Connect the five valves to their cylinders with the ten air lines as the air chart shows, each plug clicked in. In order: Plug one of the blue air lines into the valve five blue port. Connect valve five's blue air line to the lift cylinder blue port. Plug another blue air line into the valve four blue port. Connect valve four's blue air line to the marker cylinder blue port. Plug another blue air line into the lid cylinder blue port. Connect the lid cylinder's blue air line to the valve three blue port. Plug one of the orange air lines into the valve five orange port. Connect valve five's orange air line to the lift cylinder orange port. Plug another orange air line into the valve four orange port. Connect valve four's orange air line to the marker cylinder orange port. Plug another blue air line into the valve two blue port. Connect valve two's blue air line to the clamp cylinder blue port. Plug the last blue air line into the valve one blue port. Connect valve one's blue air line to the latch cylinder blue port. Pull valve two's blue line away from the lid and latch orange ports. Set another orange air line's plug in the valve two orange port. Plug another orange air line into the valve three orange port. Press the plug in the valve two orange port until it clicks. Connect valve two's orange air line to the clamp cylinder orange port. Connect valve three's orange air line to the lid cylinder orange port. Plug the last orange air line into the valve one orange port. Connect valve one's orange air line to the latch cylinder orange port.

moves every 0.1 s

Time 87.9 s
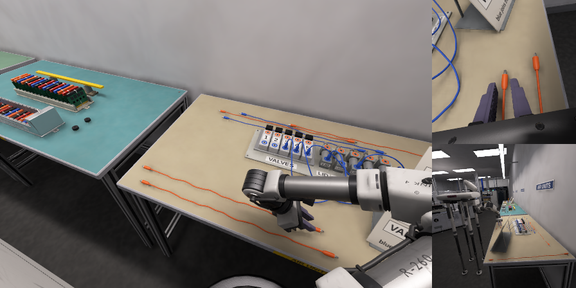C544 R573640312576564486481500402022e589554276

R519519496
R510516498
R503509500
R500503500
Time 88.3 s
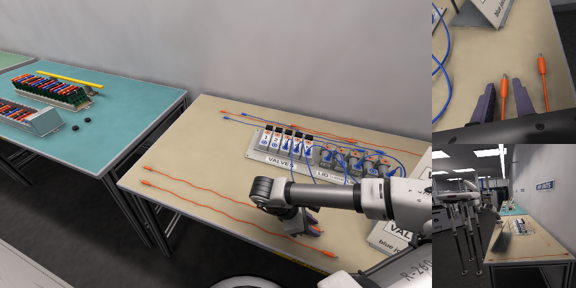C544 R577646312576564486481500402027e591556274

R500501500
hold
hold
R500501500500500500473
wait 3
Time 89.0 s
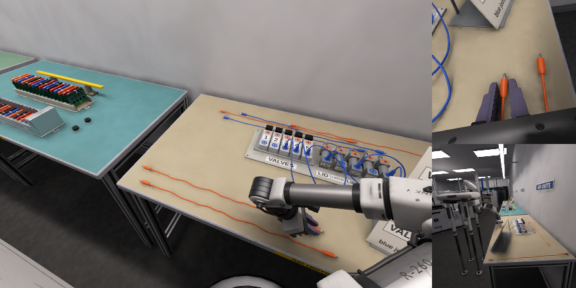C544 R577646312576563485481500402011e591557275

hold
hold
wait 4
R500495501500500502500
R500485501501500503500
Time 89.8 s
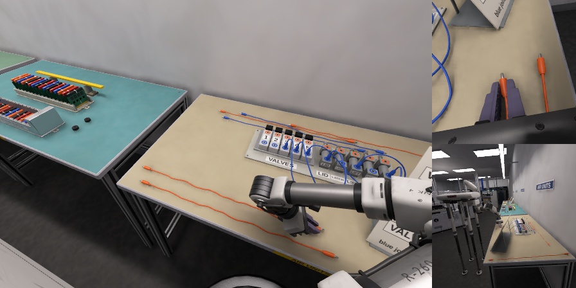C544 R577644312575565485481500402010e591556274

R502471502502500507500
R503459505502500512500
R504455511502494515500e504481446
R506459517502484515500e506494441
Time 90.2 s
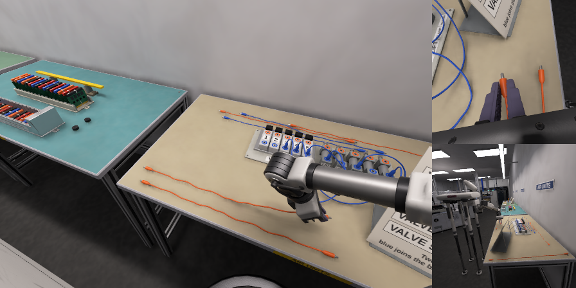C544 R578629315564577491486500401010e591546259

R507467521501475514500e509511443
R508472523500471513500e505512451
R508477524498470512500e503511461
R508481524497470511500
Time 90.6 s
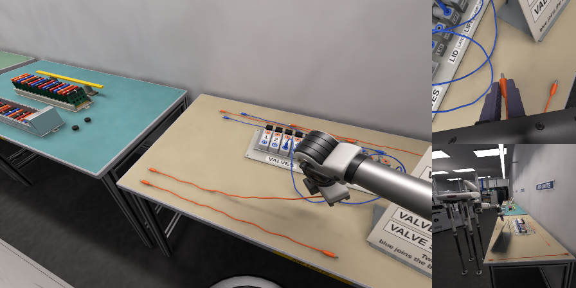C544 R581617324548587511525499403010e593549239

R508483525496469511500
R507485526496469510500
R508486527495469510500
R507488528493469509500
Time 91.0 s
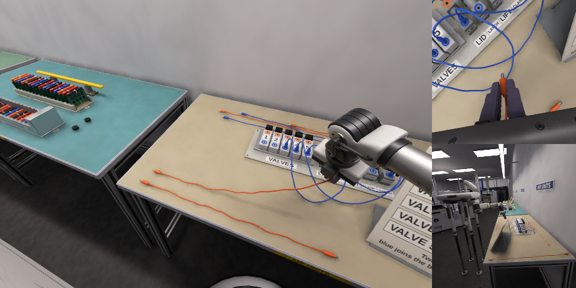C544 R584612334527594521563499422010e594553235

R507489529492468508500
R507490529491468507500
R508490530490467507500
R508491531489466506500
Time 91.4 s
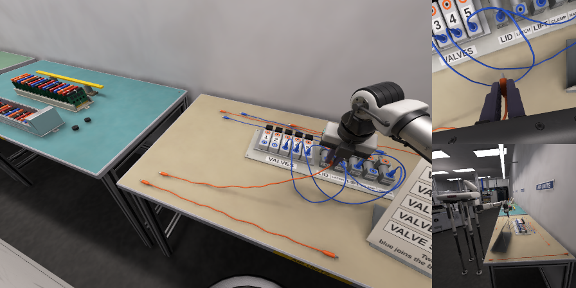C544 R587607346508598516591500457010e596556245

R508492532488464504500
R507494532486463502500e492497555
R507495532486463500500e487494559
R507495533486463499500
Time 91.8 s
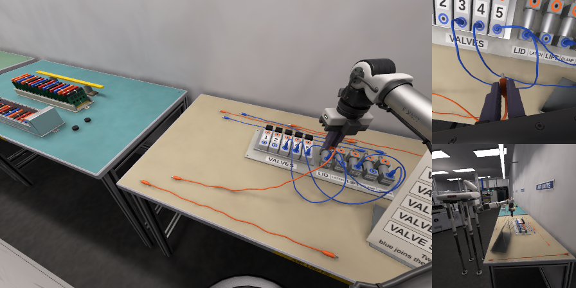C544 R590605359500600498600500507010e593556267

R507496533485463497500
R507498532485463495500
R507500531486463492500
R507501530488463490500
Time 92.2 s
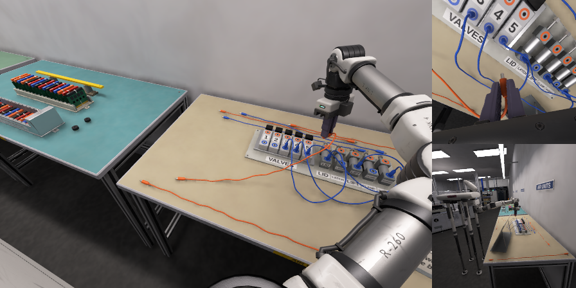C544 R592604372512597481584501555010e583555291

R506502530489463489500
R506504529489463487500
R506507528491463486500
R505509527493463485500
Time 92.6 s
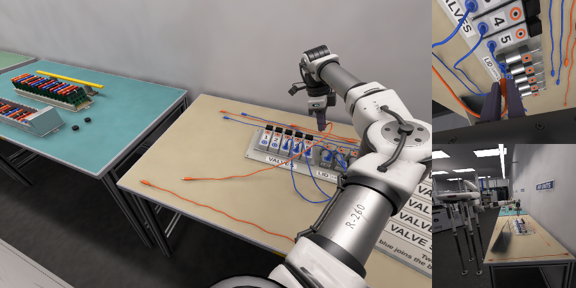C544 R595606383538590480546500589010e573555304

R505511525495463485500
R504515524497463485500e505503496
R504523522498466487500e509508493
R503533520500473489500e509513495
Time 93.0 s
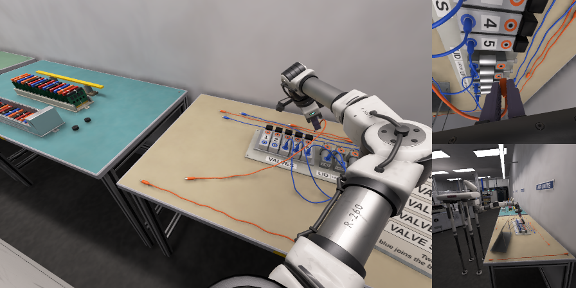C544 R596614392560580500500501600010e573556304

R502538516501482492500e506516499
R500536509501491496500
R500526503500497498500
R500512500
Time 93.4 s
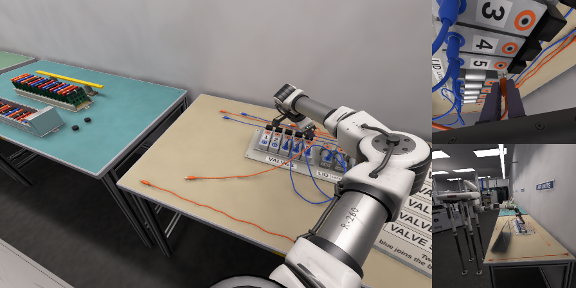C544 R597626396564576508488501599010e575562304

hold
hold
hold
R500504500
R500508500
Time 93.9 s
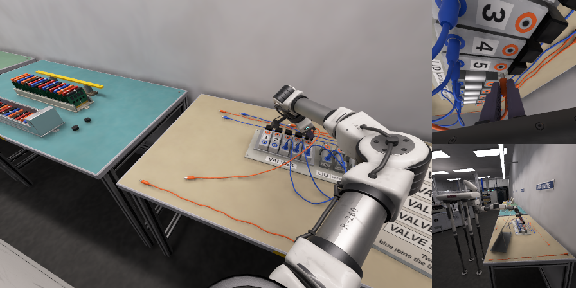C544 R596626396564576508488501599010e575563304

R500510500
R500509500
R500508500
R500508500
